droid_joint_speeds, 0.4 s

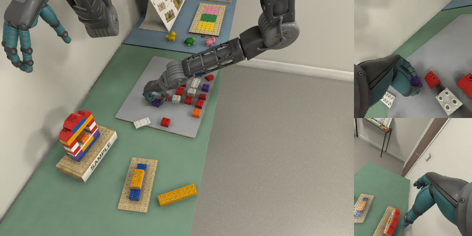R joints 5 -7 -31 142 -24 -115 14, 380 -85 475, 0 0 -100, 100 0 0, 96, tips 15 -12 123, 21 106 124, 4 106 125, -13 107 122. L joints -27 19 -55 93 13 -31 -41, 42 -44 30, 1 0 -100, -9 100 0, 29, tips 15 -23 124, 24 -67 126, 7 -67 125, -10 -40 66. Torso joints 625. Base. Camera 653 391 800, -56 -31 -77, -47 88 0

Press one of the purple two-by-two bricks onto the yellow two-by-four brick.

[0.00, 0.00, 0.00, 0.00, 0.00, 0.00, 0.00, 0.00, 0.000, 0.000, 0.000, 0.000, 0.000, 0.000, 0.000, 0.000, 0.000, 0.000, 0.000, 0.000, -0.04, 0.03, 0.02, 0.12, -0.03, -0.08, 0.02, 0.89, 0.012, -0.106, -0.043, -0.006, 0.050, -0.018, -0.003, 0.042, -0.020, 0.000, 0.000, -0.008, 0.000, 0.000, 0.000, 0.000]
